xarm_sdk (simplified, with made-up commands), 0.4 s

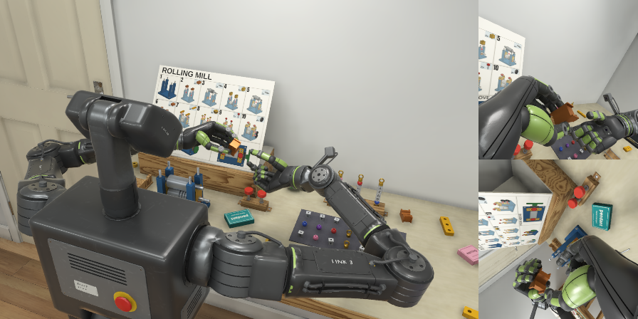R 459 -109 240, 10 94 33, 37 27 -89, 28, tips 15 17 124, 15 77 125, 6 44 74, -10 40 66, -22 39 60. L 468 -39 262, -9 -94 -32, -92 20 -33, 22, tips 15 -30 124, 21 -66 125, 4 -66 125, -12 -61 122, -27 -63 109. Base. Camera -482 -411 821, 81 29 -51, 35 -94 2
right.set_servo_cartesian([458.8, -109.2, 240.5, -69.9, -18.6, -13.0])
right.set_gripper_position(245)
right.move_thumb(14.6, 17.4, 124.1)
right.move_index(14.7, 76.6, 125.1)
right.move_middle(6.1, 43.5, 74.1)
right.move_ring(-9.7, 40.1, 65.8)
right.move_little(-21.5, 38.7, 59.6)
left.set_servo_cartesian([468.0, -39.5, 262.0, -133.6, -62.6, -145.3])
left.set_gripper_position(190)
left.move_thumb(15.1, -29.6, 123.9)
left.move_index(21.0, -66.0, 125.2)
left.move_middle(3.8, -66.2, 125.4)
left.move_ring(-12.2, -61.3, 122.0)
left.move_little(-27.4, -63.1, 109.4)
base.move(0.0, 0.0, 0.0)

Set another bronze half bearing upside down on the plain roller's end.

right.set_servo_cartesian([458.9, -109.3, 240.4, -69.9, -18.6, -13.0])
right.set_gripper_position(244)
right.move_thumb(14.7, 16.7, 124.1)
right.move_index(14.7, 76.7, 125.0)
right.move_middle(6.1, 43.6, 74.3)
right.move_ring(-9.7, 40.2, 65.4)
right.move_little(-20.9, 39.5, 58.7)
left.set_servo_cartesian([466.0, -24.8, 258.8, -137.1, -57.6, -146.5])
left.set_gripper_position(59)
left.move_thumb(16.9, -49.1, 116.6)
left.move_index(20.1, -54.4, 122.0)
left.move_middle(4.2, -58.3, 122.5)
left.move_ring(-12.2, -61.2, 122.1)
left.move_little(-27.4, -63.0, 109.4)
